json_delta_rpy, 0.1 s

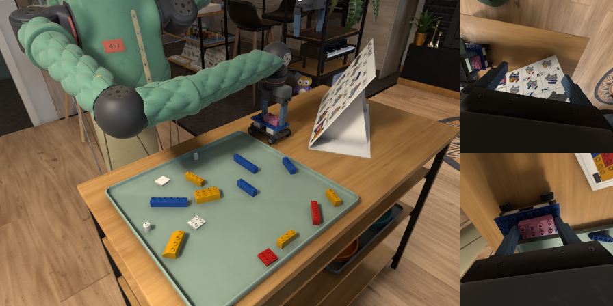R 564 329 75, 0 0 -100, 100 8 0, 73. L 438 600 300, 0 0 -100, 0 100 0, 110. Base. Camera 1260 -322 558, -69 46 -55, 57 82 -3

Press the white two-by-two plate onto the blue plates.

{"right": {"position": {"x": 0.7, "y": -1.4, "z": 10.2}}}
